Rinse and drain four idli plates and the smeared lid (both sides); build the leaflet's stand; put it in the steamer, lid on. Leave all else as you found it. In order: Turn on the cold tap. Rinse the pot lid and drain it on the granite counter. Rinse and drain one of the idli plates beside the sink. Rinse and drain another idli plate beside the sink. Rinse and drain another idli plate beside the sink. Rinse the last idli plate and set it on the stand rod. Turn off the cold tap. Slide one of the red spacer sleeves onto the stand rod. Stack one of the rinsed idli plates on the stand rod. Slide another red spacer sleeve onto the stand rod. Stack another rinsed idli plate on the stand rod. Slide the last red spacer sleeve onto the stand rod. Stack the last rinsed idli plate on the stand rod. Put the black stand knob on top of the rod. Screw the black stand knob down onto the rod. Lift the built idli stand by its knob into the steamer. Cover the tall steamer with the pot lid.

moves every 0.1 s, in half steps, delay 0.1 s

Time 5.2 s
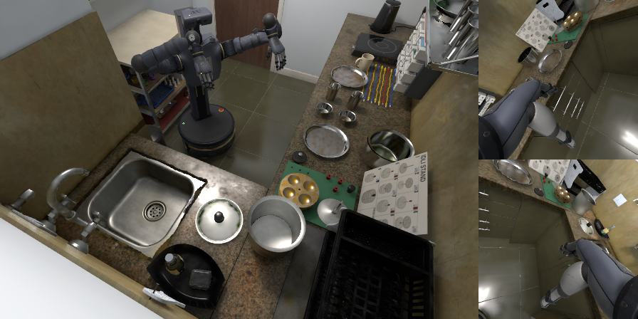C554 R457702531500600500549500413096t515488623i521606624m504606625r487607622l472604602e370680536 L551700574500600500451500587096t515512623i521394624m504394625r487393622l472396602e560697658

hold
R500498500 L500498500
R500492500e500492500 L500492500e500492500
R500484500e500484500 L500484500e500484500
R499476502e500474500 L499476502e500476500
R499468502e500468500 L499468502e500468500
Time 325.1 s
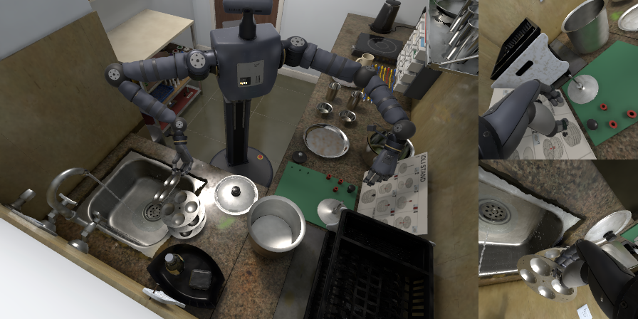C554 R434723392468515406557582494000t516542623i521554625m504551625r488549620l473557608e377648459 L637706380500600500549500587034t515478624i524429625m506429625r490460566l479461559e640655478

R561484506477476520500
R564484503477474518500
R566486503477474516500
R572486503479472514500
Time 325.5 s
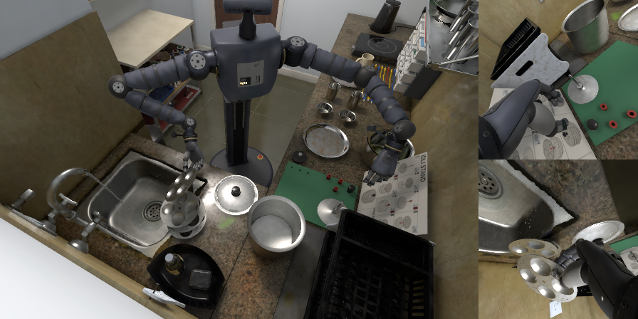C554 R448719393485496401547588490000t516542623i521554625m504551625r488549620l473557608e380656451 L637706380500600500549500587034t515478624i524429625m506429625r490460566l479461559e640655478

R577486505479472514500
R579486504479470514500
R583486504481468513500e527532460
R586486504483468513500
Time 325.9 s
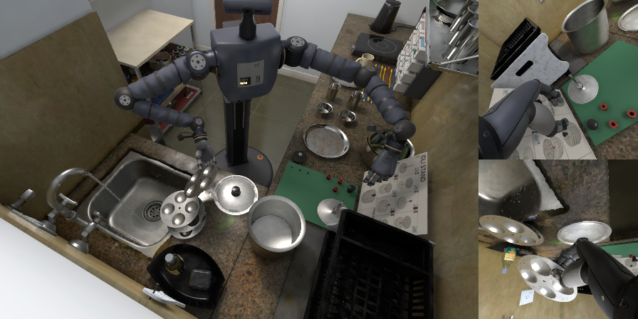C554 R466716394509482402541590486000t516542623i521554625m504551625r488549620l473557608e386664443 L637706380500600500549500587034t515478624i524429625m506429625r490460566l479461559e640655478

R590484504485468513500
R593486505487466513500
R597486507489466515500
R599486507491468515500
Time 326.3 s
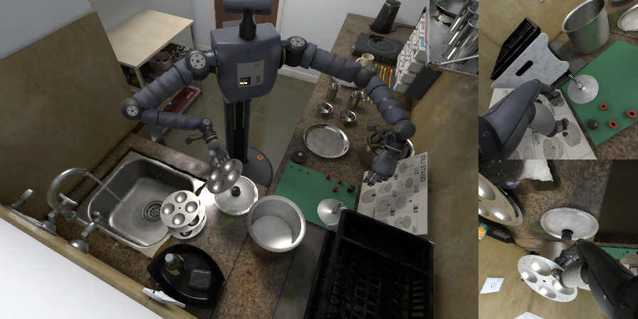C554 R487712395534474409534593486000t516542623i521554625m504551625r488549620l473557608e394671434 L637706380500600500549500587034t515478624i524429625m506429625r490460566l479461559e640655478

R601486507493468517500e556516444
R605488507495470518500
R607490508495472518500
R607492508497474520500
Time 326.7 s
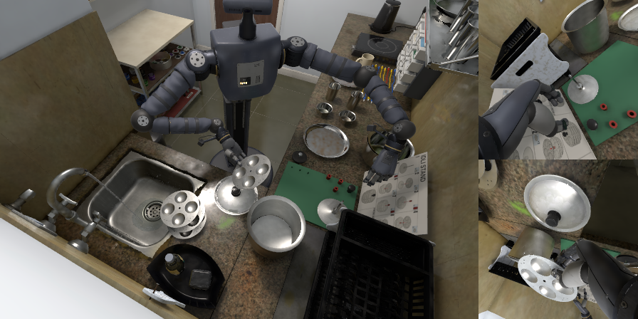C554 R510710397556476421525596489000t516542623i521554625m504551625r488549620l473557608e407675421 L637706380500600500549500587034t515478624i524429625m506429625r490460566l479461559e640655478

R607494506500476522500e596496435
R607498504502480524500
R609502504502484526500
R609504504502488526500
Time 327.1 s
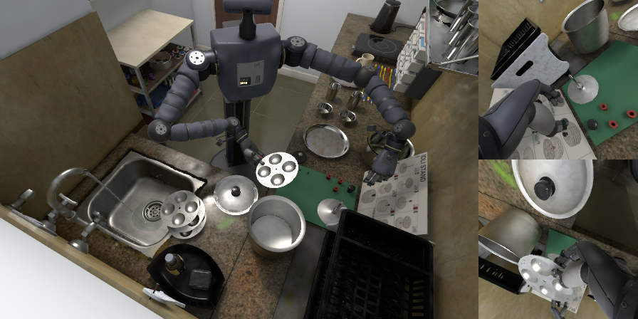C554 R534710398570488430509599492000t516542623i521554625m504551625r488549620l473557608e430674408 L637706380500600500549500587034t515478624i524429625m506429625r490460566l479461559e640655478

R610506502504490528500
R608508502506494530500
R602508501506496528500
R564506501503498516500
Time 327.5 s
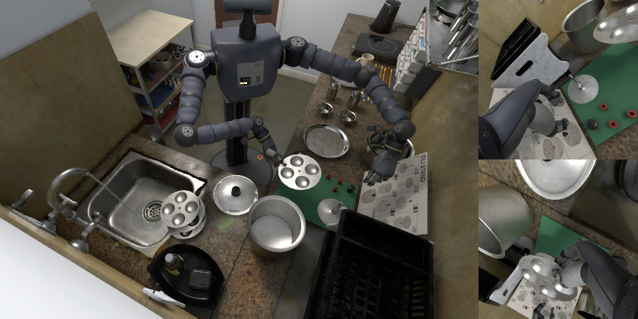C554 R557713399575506434488599495000t516542623i521554625m504551625r488549620l473557608e457670402 L637706380500600500549500587034t515478624i524429625m506429625r490460566l479461559e640655478

hold
R496500500
hold
hold
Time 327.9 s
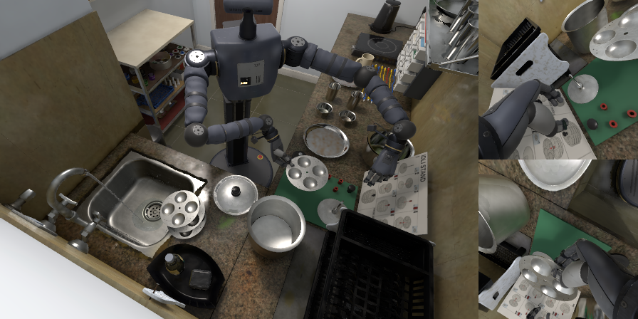C554 R560713399575507434486599495000t516542623i521554625m504551625r488549620l473557608e461669402 L637706380500600500549500587034t515478624i524429625m506429625r490460566l479461559e640655478

hold
hold
hold
hold
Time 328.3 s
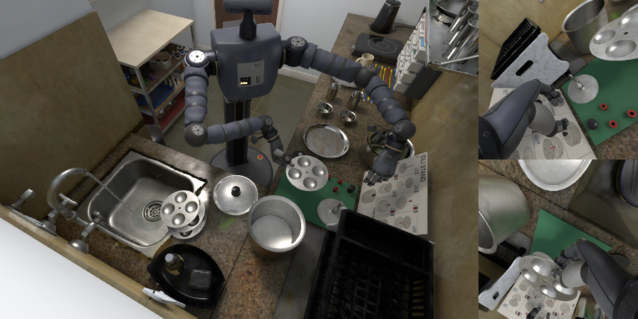C554 R560713399575508434486599495000t516542623i521554625m504551625r488549620l473557608e461670402 L637706380500600500549500587034t515478624i524429625m506429625r490460566l479461559e640655478

hold
Rm501488493r500498499
hold
R504500498
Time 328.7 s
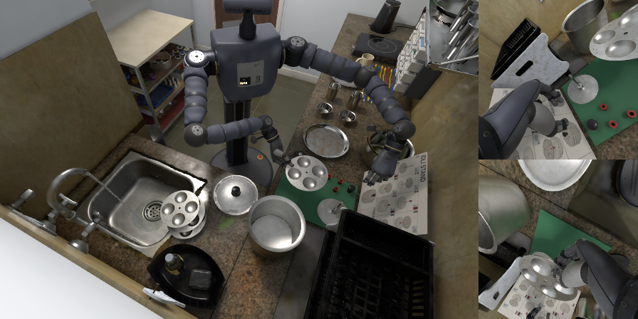C554 R560713399575507434486599495000t518542623i522553625m509551625r488549620l473557608e461670402 L637706380500600500549500587034t515478624i524429625m506429625r490460566l479461559e640655478

R523500480500500502500
R547498461498500502500
R563496449498500504500t503540475m497487492r500499500
R566498447498500504500
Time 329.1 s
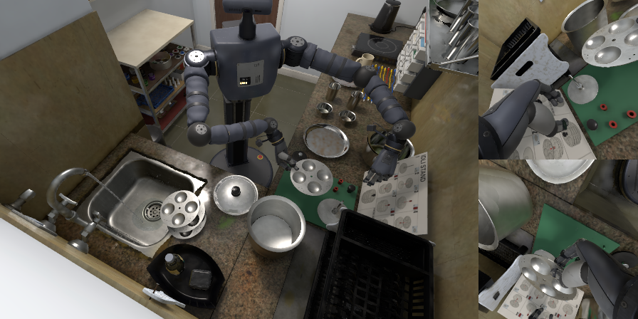C554 R568713391574509434484599495000t518542623i521553625m507551625r488549620l473557608e467668402 L637706380500600500549500587034t515478624i524429625m506429625r490460566l479461559e640655478

R564498447498500504500
R561498450498500504500m502488493r500498499
R561498450498500504500i498475487m503489494
R561498450498500502500
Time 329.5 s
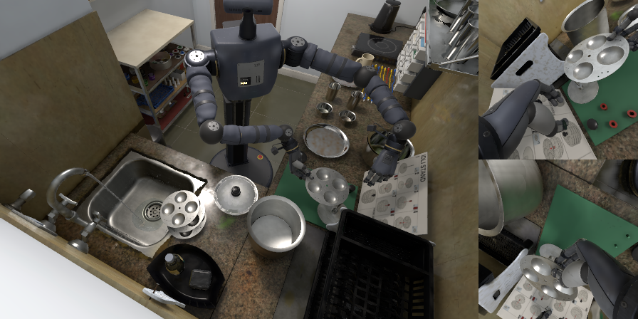C554 R582713380574510434481598494000t517542623i521554625m503551625r488549620l473557608e479666404 L637706380500600500549500587034t515478624i524429625m506429625r490460566l479461559e640655478

R557500454498500502500e551506518
R547504463498500502500e542520521
R532510476e527522518
R519514485e517524515
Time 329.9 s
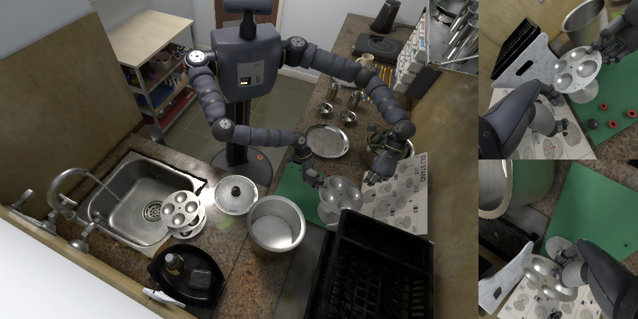C554 R593714372574511433479598493000t517542623i520554626m503551625r488549620l473557608e488668408 L637706380500600500549500587034t515478624i524429625m506429625r490460566l479461559e640655478

R513514487e513524513
R511514489e511522513 Le502492502
R508508493t503539476e509510507
Re502506504
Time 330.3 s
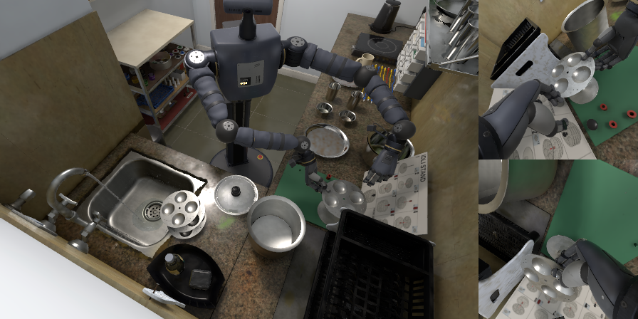C554 R595717370574511433479598493000t517542623i520554626m503551625r488549620l473557608e491672411 L637706380500600500549500587034t515478624i524429625m506429625r490460566l479461559e640654478

hold
R498500500
hold
hold
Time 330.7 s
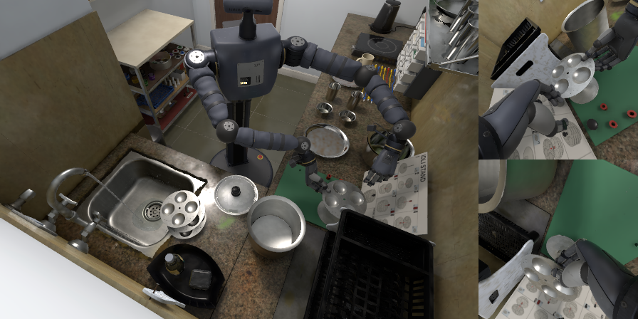C554 R595717370574511433479598493000t517542623i520554626m503551625r488549620l473557608e491673411 L637706380500600500549500587034t515478624i524429625m506429625r490460566l479461559e640654478

hold
hold
hold
hold
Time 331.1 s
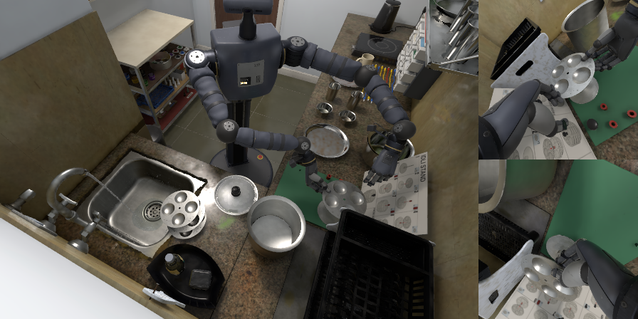C554 R595717370574511433479598493000t517542623i520554626m503551625r488549620l473557608e491673411 L637706380500600500549500587034t515478624i524429625m506429625r490460566l479461559e640654478

hold
Rt502539475i498474486
hold
hold
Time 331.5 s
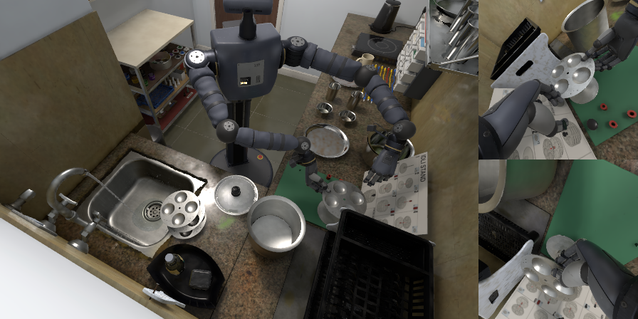C554 R595717370574511433479598493000t517542623i521554626m503551625r488549620l473557608e491673411 L637706380500600500549500587034t515478624i524429625m506429625r490460566l479461559e640654478

hold
hold
hold
hold
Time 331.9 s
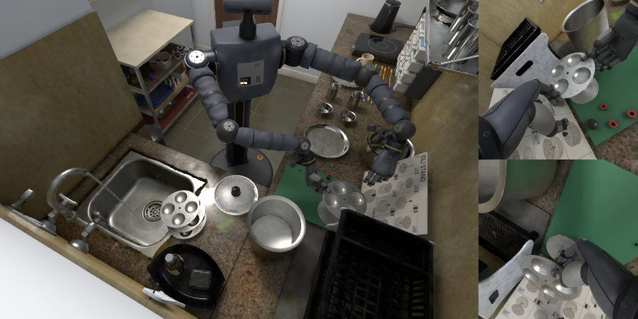C554 R595717370574511433479598493000t517542623i521554626m503551625r488549620l473557608e491673411 L637706380500600500549500587034t515478624i524429625m506429625r490460566l479461559e640654478

hold
hold
hold
hold
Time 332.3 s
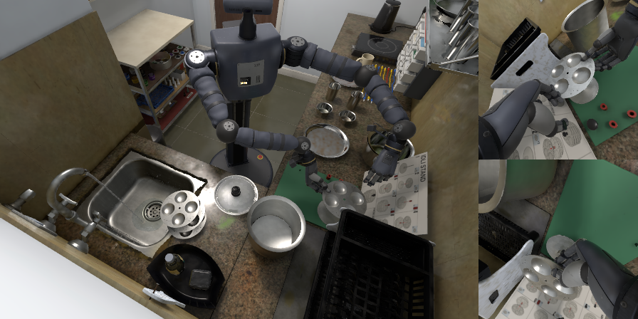C554 R595717370574511433479598493000t517542623i521554626m503551625r488549620l473557608e491673411 L637706380500600500549500587034t515478624i524429625m506429625r490460566l479461559e640654478

hold
hold
hold
hold
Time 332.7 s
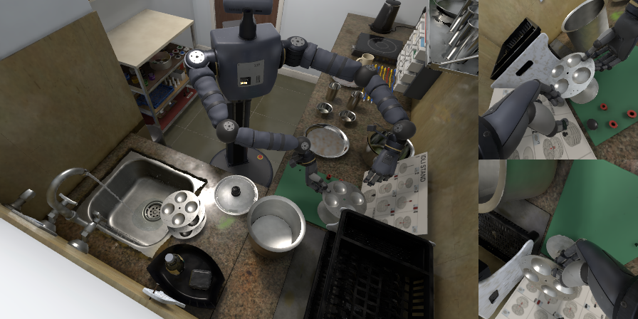C554 R595717370574511433479598493000t517542623i521554626m503551625r488549620l473557608e491673411 L637706380500600500549500587034t515478624i524429625m506429625r490460566l479461559e640654478

R500504500498500500500
R500508500496502498500e503518508
R500512502496502498500t501539475e501526510
R500514502e501524510
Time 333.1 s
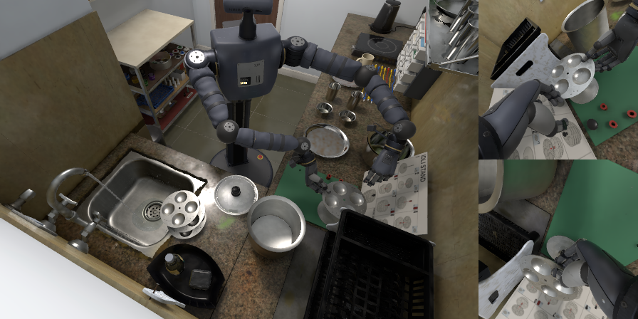C554 R595719370573509433480598491000t517542623i521554626m503551625r488549620l473557608e491676412 L637706380500600500549500587034t515478624i524429625m506429625r490460566l479461559e640654478

R500514500e503518508
R500514500
R500514500
R498514502
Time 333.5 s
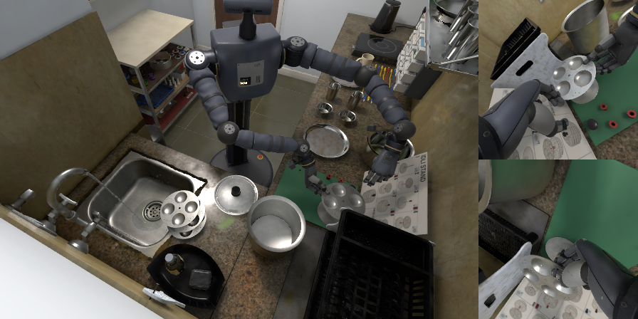C554 R595722369573509433480597491000t516542623i521554626m502551625r488549620l473557608e491678414 L637706380500600500549500587034t515478624i524429625m506429625r490460566l479461559e640654478

R498510502
hold
hold
hold
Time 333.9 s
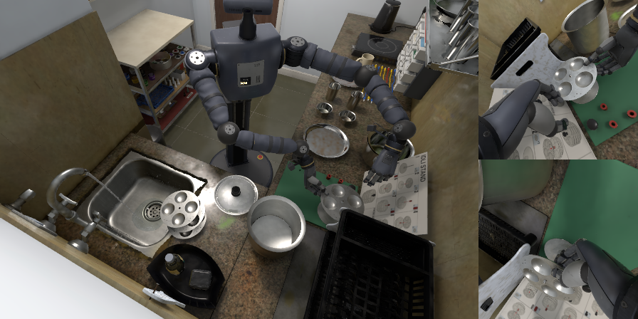C554 R595723370573509433480597491000t516542623i521554626m502551625r488549620l473557608e491679414 L637706380500600500549500587034t515478624i524429625m506429625r490460566l479461559e640654478

hold
hold
hold
hold
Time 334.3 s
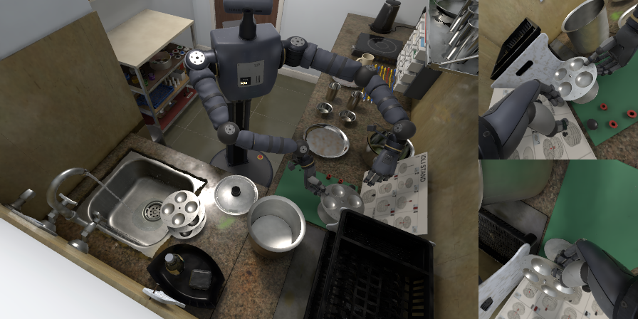C554 R595723370573509433480597491000t516542623i521554626m502551625r488549620l473557608e491679414 L637706380500600500549500587034t515478624i524429625m506429625r490460566l479461559e640654478

hold
hold
hold
R500518500
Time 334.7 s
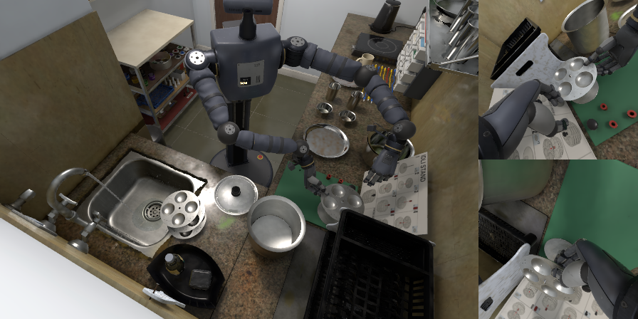C554 R595723370573509433480597491000t516542623i521554626m502551625r488549620l473557608e491679414 L637706380500600500549500587034t515478624i524429625m506429625r490460566l479461559e640654478

R500536500t500539475i497474486m503488493
R500546502500502498500
R500544500
R498542500504500504500
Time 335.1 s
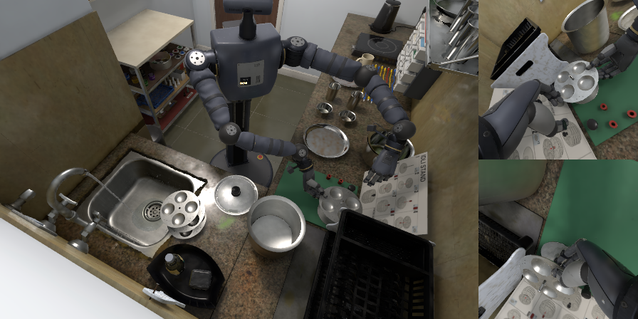C554 R595732369573508432480598491000t516542623i521554626m501551625r488549620l473557608e493683417 L637706380500600500549500587034t515478624i524429625m506429625r490460566l479461559e640654478

R500534500509500509500
R500524500513500515500
R500518500520500521500
R500514498522500523500
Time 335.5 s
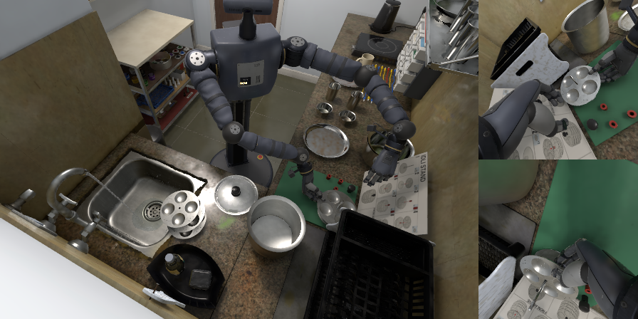C554 R595738369571523433470595501000t516542623i521554626m502551625r488549620l473557608e498682419 L637706380500600500549500587034t515478624i524429625m506429625r490460566l479461559e640654478

R500516498522500523500
R500514500520500521500
R500510502513500513500
hold
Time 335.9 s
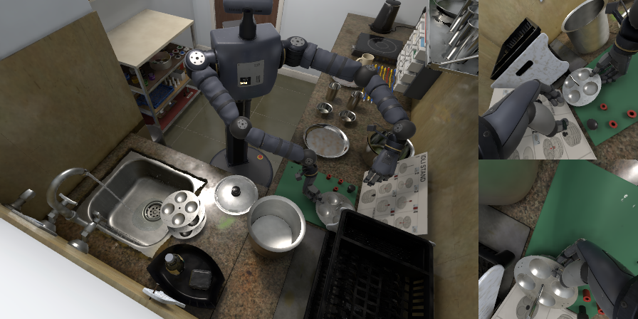C554 R596742370567541438457590513000t516542623i521554626m501551625r487550621l473557608e505679423 L637706381500600500549500587034t515478624i524429625m506429625r490460566l479461559e640654478

hold
R500502500500500502500
hold
R500500500t500539475i497473485m504487492r501496499
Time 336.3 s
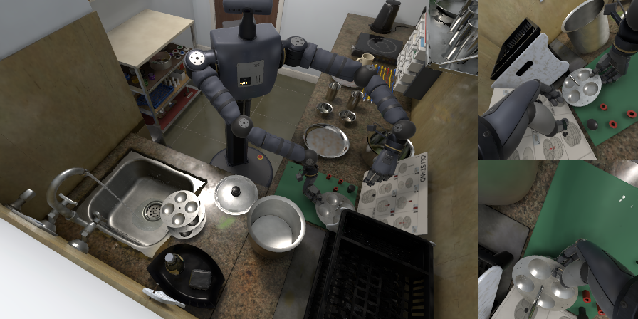C554 R596742370567541438457589513000t516542623i521554626m501551625r487550621l473557608e506679424 L637706380500600500549500587034t515478624i524429625m506429625r490460566l479461559e640654478

hold
hold
hold
hold
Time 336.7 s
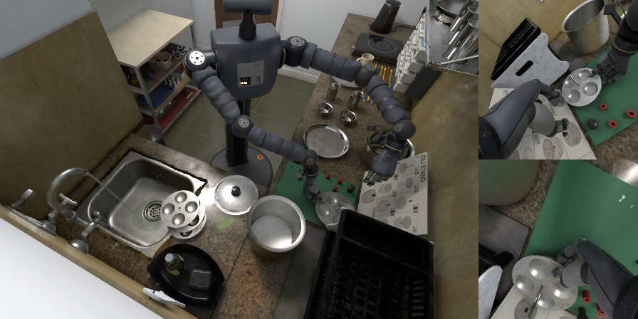C554 R596742370567541438457589513000t516542623i521554626m501551625r488550621l473557608e506679423 L637706381500600500549500587034t515478624i524429625m506429625r490460566l479461559e640654478

hold
hold
hold
Rt498525487i498483492m503491495r501497499 L484524527500510500500
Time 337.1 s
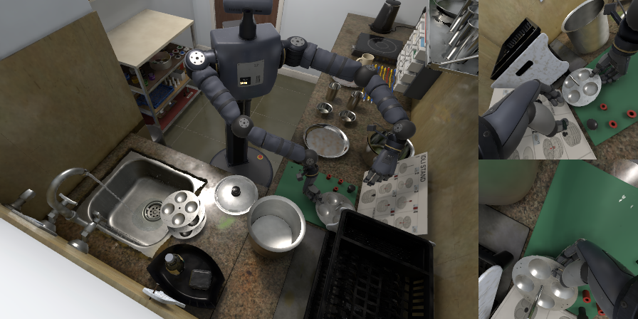C554 R596742370567541438457589513000t516542623i521554626m501551625r488550621l473557608e506679423 L637706381500600500549500587034t515478624i524429625m506429625r490460566l479461559e640654478

Rt499504498i500497499m501499499r500499500 L470548554502522500500
Rt500499500i501501500m500501500r500501500l500501500 L465560567502524500500
R500498502t501497500i503502500m499502500r500503500l500503500 L466560563500522502500
R498496500t500497500i501503499m499503499r500505500l500505500 L468566554498522502500
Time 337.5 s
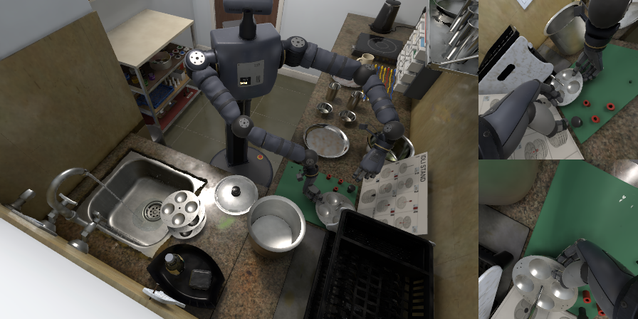C554 R596742370567541438456589513000t516540623i521557626m501553626r488551622l473558608e506679423 L630717393500600501562500578034t515478624i524429625m506429625r490460566l479461559e643658487

R498496500t500494500i500505499m499509499r499509500l500507500 L473572546498520500500
R496496502t499490501i500507500m500510500r500508500l500507501 L484582527500514500500e497526510
R492496507t499493501m501508500l500503501 L495584510e491526491
R477498520i500502500m502503501r500506500 L498556502
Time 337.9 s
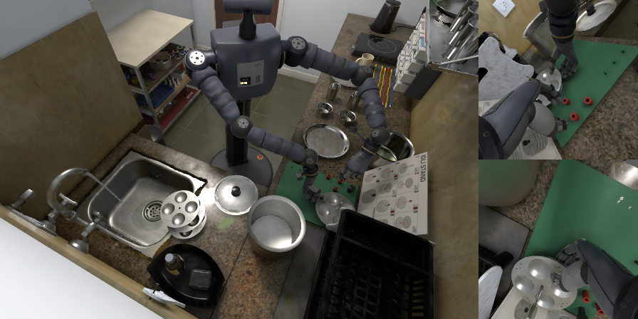C554 R595741370566542438456589513017t515532624i521564626m501563625r487560622l473566609e504679422 L627734399500600500570500571034t515478624i524429625m506429625r490460566l479461559e642664490

R458502533m502501500r500504500
R442500534m502500500
R432496529500502500500 L498496500
R417490514500504500500l500501500
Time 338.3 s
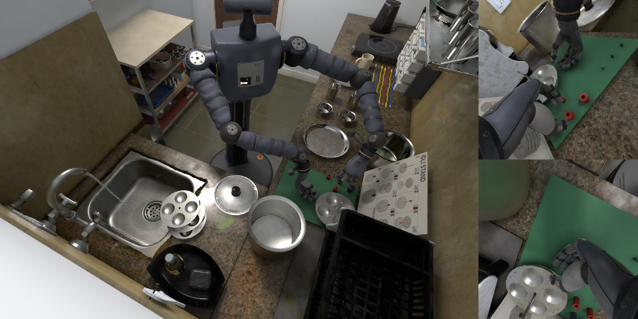C554 R583741377566542437456589513018t515531624i521564625m504563625r487563622l473565609e489682414 L627736399500600500570500571034t515478624i524429625m506429625r490460566l479461559e642665489

R402484499500504498500
R391480488500504498500
R387480488500506500500
R387480490500506500500
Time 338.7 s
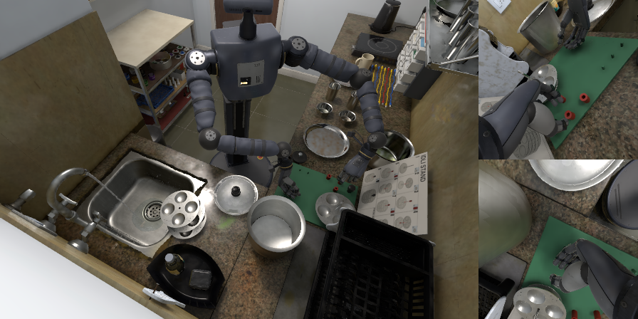C554 R561738376564541435457589515018t515531624i521563625m504563625r487564622l473566609e467681407 L627737399500600500570500571034t515478624i524429625m506429625r490460566l479461559e642665489

R389480490500506500500
R391482490500506500500
R391484490500506500500
R389484492500508500500
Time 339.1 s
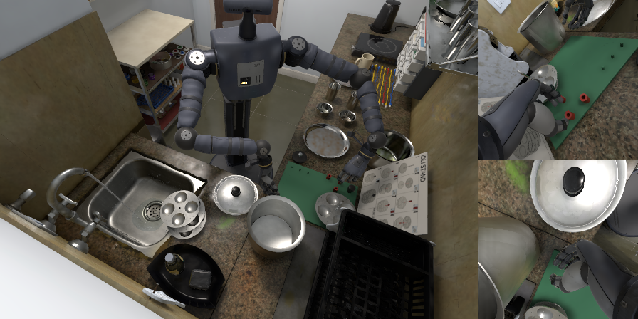C554 R537734374561541433458589517018t515531624i521563625m504563625r487564622l473566609e444678406 L627737399500600500570500571034t515478624i524429625m506429625r490460566l479461559e642665489

R389484492498508500500
R389486494498508500500
R389488496498510500500
R389488496498512500500
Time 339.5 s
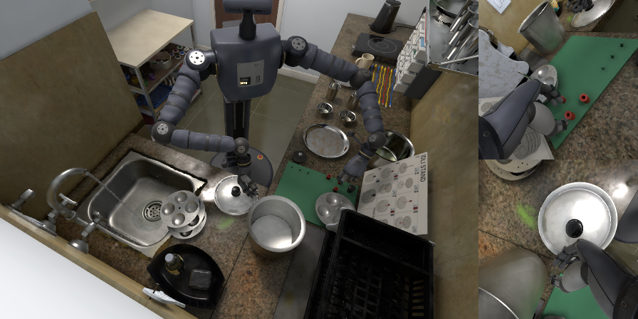C554 R513731373557540428459590518018t515531624i521563625m504563625r487564622l473566609e423673411 L627736399500600500570500571034t515478624i524429625m506429625r490460566l479461559e642665489

R389488496498512500500
R390488498498512502500
R390488500496512502500
R390488500494514502500
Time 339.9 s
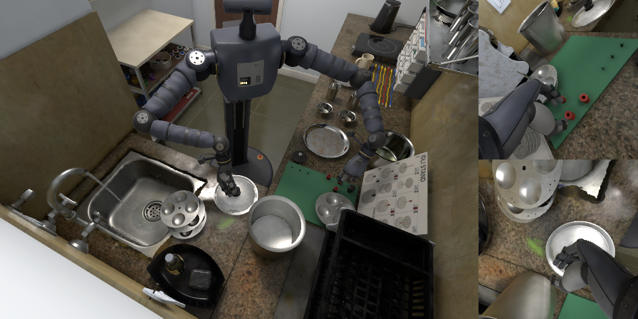C554 R489728372550539423460590520018t515531624i521563625m504563625r487564622l473566609e404667421 L627736399500600500570500571034t515478624i524429625m506429625r490460566l479461559e642665489

R390486500494516502500
R392484502494516500500
R390484502494518500500
R390484502492518503500
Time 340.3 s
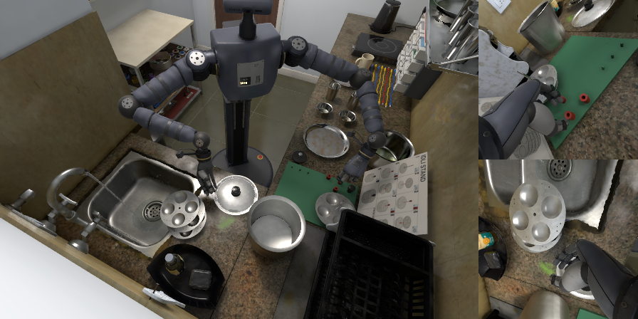C554 R465725372540536416462590521018t515531624i521563625m504563625r487564622l473566609e389660435 L627736399500600500570500571034t515478624i524429625m506429625r490460566l479461559e642665489

R392482502492518503500
R392480504490520503500
R392480504490522503500
R394480502490522503500
